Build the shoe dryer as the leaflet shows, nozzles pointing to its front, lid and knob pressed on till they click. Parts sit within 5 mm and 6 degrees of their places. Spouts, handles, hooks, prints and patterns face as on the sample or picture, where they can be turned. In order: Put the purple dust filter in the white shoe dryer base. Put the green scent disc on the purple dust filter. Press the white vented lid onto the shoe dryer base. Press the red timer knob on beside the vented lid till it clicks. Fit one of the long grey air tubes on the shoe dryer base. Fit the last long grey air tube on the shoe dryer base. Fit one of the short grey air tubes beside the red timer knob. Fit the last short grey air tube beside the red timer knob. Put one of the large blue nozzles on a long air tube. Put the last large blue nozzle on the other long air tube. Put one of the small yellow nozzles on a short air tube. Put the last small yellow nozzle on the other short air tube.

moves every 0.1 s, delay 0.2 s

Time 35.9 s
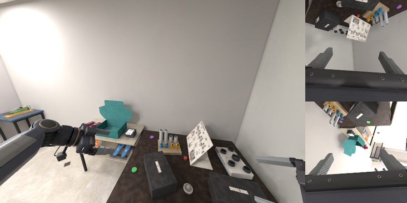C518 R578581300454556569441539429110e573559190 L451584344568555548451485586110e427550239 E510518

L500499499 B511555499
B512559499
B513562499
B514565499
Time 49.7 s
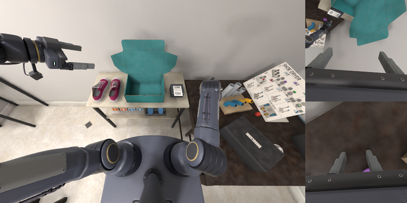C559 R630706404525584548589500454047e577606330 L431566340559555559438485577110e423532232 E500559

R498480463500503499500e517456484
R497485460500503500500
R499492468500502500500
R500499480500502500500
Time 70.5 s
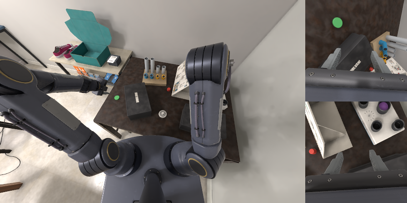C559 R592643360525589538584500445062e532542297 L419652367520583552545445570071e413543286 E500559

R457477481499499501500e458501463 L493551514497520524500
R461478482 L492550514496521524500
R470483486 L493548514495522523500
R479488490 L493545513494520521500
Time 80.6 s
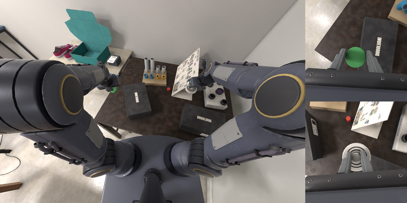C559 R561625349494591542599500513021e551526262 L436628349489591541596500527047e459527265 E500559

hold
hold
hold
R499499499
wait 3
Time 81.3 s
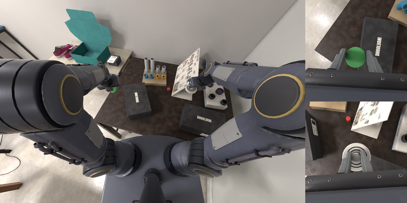C559 R561625349495591542599500513021e551526261 L436628349489591541596500527047e459527265 E500559

B500497496
B499489484
B497476468
B496465453
B494456441
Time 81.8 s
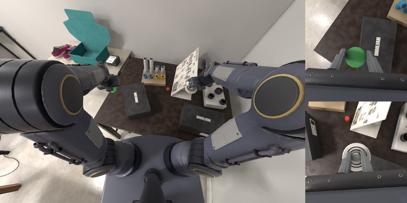C559 R561625349495591542599499513021e553526261 L436628349489591541596500527047e461527265 E500559

B493451433
B492448429
B493451432
B494457440
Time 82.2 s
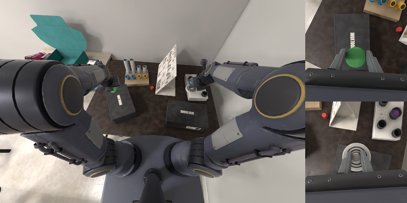C559 R561625348495591542599500513021e551526261 L436628349489591540596500527047e459527264 E500559

B495464449
B497475465
B499488482
B503498490
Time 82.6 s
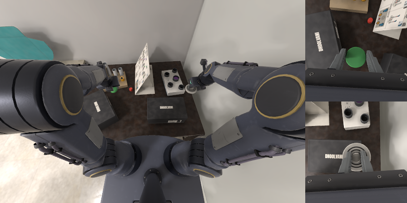C559 R561625349494591542599500513021e550526261 L436627349488591540596500527047e458527265 E500559

B512504482
B522507465
B532509449
B538511439
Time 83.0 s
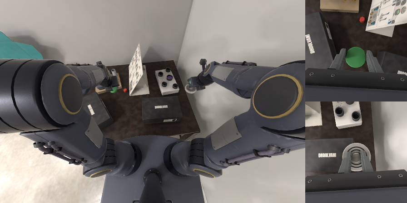C559 R561625349495591542599499513021e550526263 L436627350489591541596500527047e459527266 E500559

B543512431
B543512430
B542511431
B537510440
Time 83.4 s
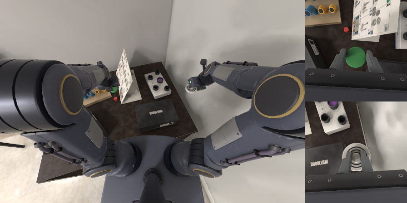C559 R561625349495591542599500513021e551526261 L436628349489591541596500527047e459527265 E500559

B529508453
B520506467
B508503485
hold
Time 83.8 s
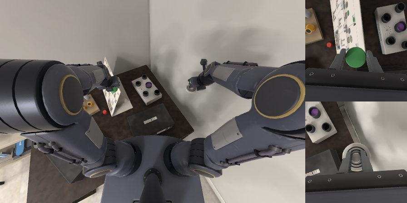C559 R561625348495591542599500513021e551526261 L436628349489591540596500527047e459527264 E500559

hold
hold
hold
hold
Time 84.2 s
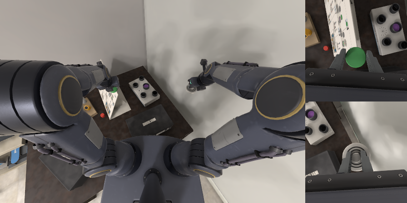C559 R561625348495591542599500513021e551526261 L436627349489591541596500527047e459527265 E500559

hold
hold
L506502507500501500500
L514507516500503500500
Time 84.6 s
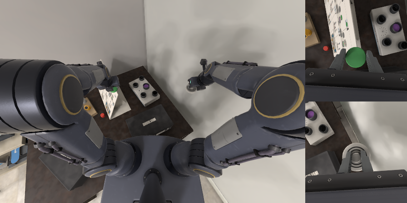C559 R561625349495591542599500513021e551526261 L436628349489591541596500527047e459527265 E500559

L523513527500505500500
L529518534500506500500
L531522537500507500500
L532525537500508500500
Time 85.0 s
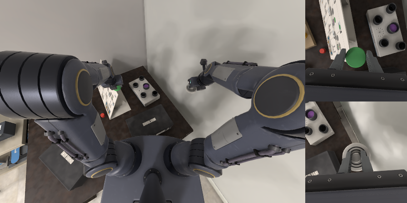C559 R561625349495591542599500513021e551526262 L442631356490591541597500523047e462529272 E500559

L532527537501509499500
L532528537501509499500
L530528536501509500500
L531530536500510500500
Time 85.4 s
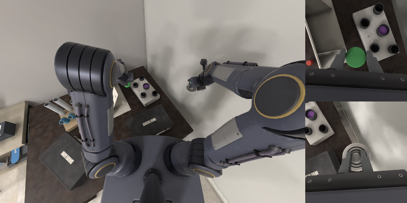C559 R561625349495591542599500513021e551526261 L455641372495591541599500512047e467537289 E500559

L531532535500510499500
L529533534501509499500
L528533533501510500500
L528535532501510500500
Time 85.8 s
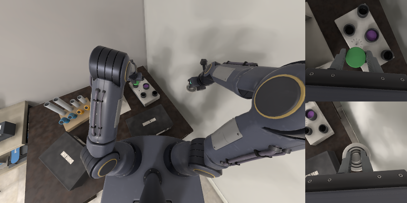C559 R561625349495591542599500513021e551526261 L468655387500591541600500499047e470549304 E500559

L526536530501510500500
L522536527501510500500
L515530518500507500500
L508521510500504500500
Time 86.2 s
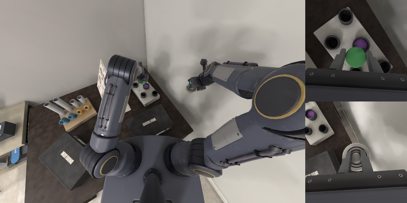C559 R561625348495591542599500513021e551526261 L480670401506591541599500485047e473565317 E500559

L504510503
L501503501501501500500
hold
L499499499
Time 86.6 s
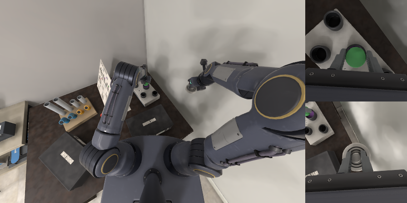C559 R561625348495591542599500513021e551526261 L484680406509591540598500478047e473575323 E500559

hold
L499503499
L499508500e502508503
L499510500e502509503
L499508500e501508503
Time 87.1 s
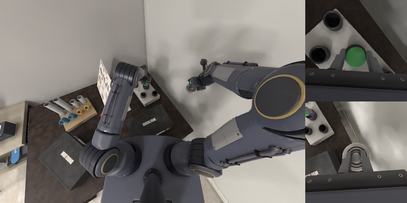C559 R561625348495591542599500513021e551526261 L484681406509591541598500478047e473576324 E500559

L499508499e500507503
L500507498e500507504
L500504499e500504502
Le500503501
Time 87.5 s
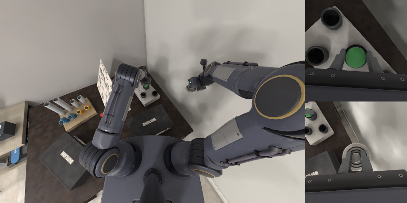C559 R561625348495591542599500513021e551526261 L484685407509591541598500478047e473579325 E500559

hold
hold
hold
hold
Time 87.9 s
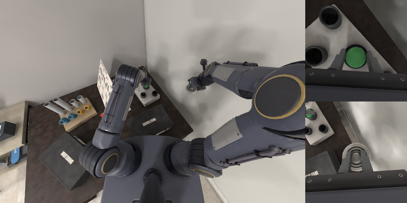C559 R561625348495591542599500513021e551526261 L484686407509591541598500478047e473579325 E500559

L499500499
L498500499
hold
hold
L499500499500500500513
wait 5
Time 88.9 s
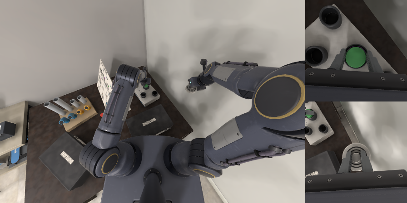C559 R561625348495591542599500513021e551526261 L484686407509591541597500478054e473579325 E500559

R498500500 L499499499
R492503504 L499491497
R485508510500499500500 L497481494
R475515517500498500500 L493469488
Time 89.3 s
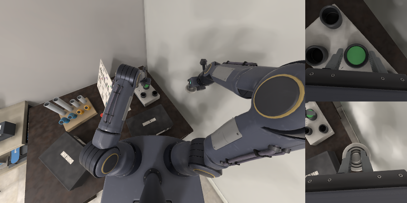C559 R560625349495591542599500513021e550526261 L484686406509591541598500478060e473579325 E500559

R467520523500498500500 L487464481
R462522526501497500500 L482461475
R460522527501497500500 L478462471
R460522528501497500500 L476463469
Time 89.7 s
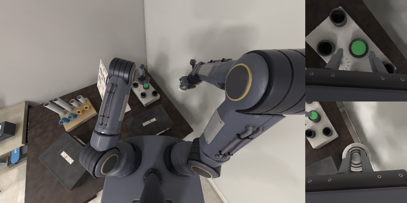C559 R549632357494591541599500515021e544528271 L480673401509591541598500478060e471568320 E500559

R460521528500496501500 L474465468500500500500
R460521528500496501500 L473466467
R460521528501496500500e472523530 L473467466
R460521528501496500500e471525527 L472469466
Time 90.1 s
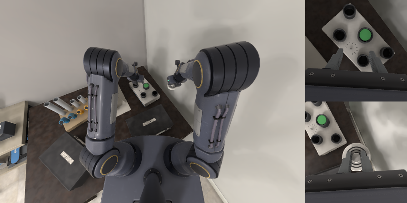C559 R533642369492591541598500521021e534535285 L470658388510591541598500478060e462551310 E500559

R459521528501496500500 L471469466
R461521528501496500500 L472471466
R461522528500496501500 L471471465
R461522528500496501500 L471473464e480482460
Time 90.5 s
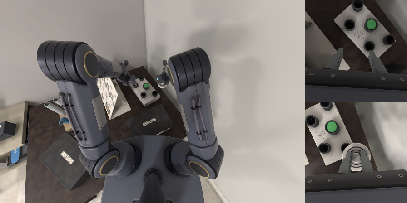C559 R516652382490591541597499526021e522546297 L458645374510590541598500478060e452539295 E500559

R461523529501495500500 L470474463
R461523528501495500500 L471477464500500500500
R462524527501495500500 L473480466
R465526526501495501500 L479486472
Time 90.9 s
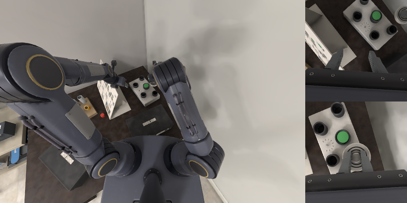C559 R500662394487591540595500532021e513560307 L446634359510590541597500478060e442530278 E500559

R468527523501495501500 L485491480
R479523516 L493495490
R488516509501498500500
R496508504
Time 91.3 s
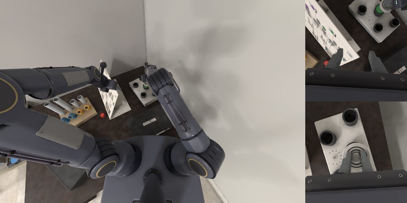C559 R486674404484591539593500538021e507577315 L438629349510590542597499478060e433528263 E500559

L501499499
hold
hold
hold
hold
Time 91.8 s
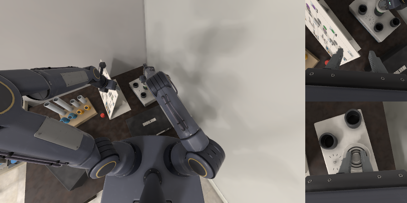C559 R484677406483591539592500539021e506583317 L437629349510591541597500478060e432528262 E500559

R502498499 L502498499
R503498499
L502498498
hold
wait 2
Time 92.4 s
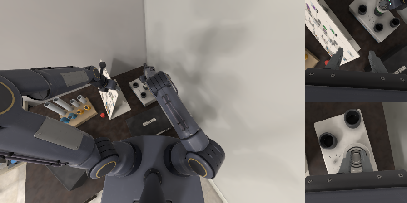C559 R484677406484591539592500539021e506583317 L438629349510591541597500478060e432528262 E500559

R500504500
R500510500
R500513499
R500512499
R500510499500500500500
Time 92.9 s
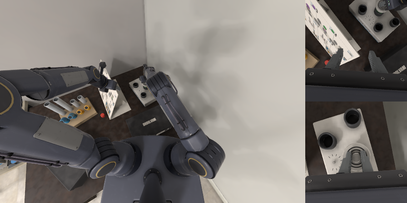C559 R484679406484591539592500539021e506584318 L438629349510591541597500478060e432528262 E500559

R501508499
R501509499e497509500
R501509499
R501511500
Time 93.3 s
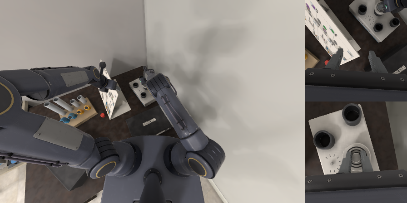C559 R484684406484591539592500539021e506588319 L438629349510591541597500478060e432528262 E500559

R501515500
R501519500 L501500501
R501523499
hold
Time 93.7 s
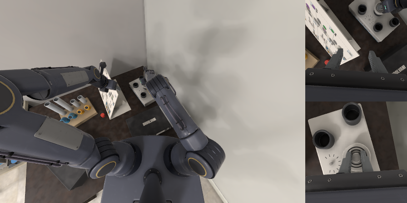C559 R484685407483590539592500539021e505589320 L438629349510590542597500478060e432528263 E500559

R501523500
hold
hold
R501515500
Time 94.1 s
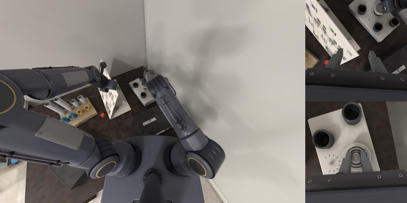C559 R484685408483590540592500539021e505589321 L438629350510590542597500478060e432528264 E500559

R501508500
R501502500
R500497500
R500496500
hold
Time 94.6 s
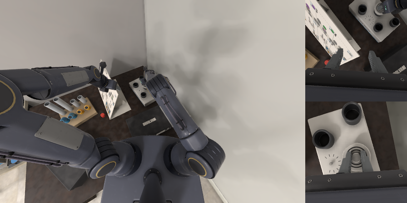C559 R484685406483590540592500539021e506588319 L438629349510591541597500478060e432528263 E500559

hold
R500497500
R500498500499500500514
hold
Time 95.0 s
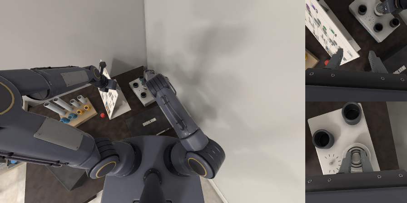C559 R484685406483590539592500539021e506588319 L438629349510591541597500478060e432528262 E500559

hold
hold
hold
hold
R502498499 L499499498500500500492
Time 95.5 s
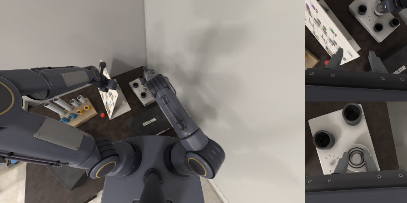C559 R484685406483591539592500539035e506588319 L438629349510591541597500478060e432528262 E500559

R502489497 L492501495
R504478494500500500518 L482504492
R507470490 L471512488500501500500
R514469486 L465522486
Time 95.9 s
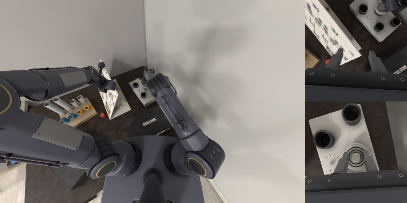C559 R484682405483591538592500539035e506587318 L435630348510591541597500478060e431528261 E500559

R525468480500501500500 L463531485500501501500
R535468473500502500500 L464536485500501501500
R540471469500502500500e519456481 L467539485
R542473469500502500500 L467541486500501500500
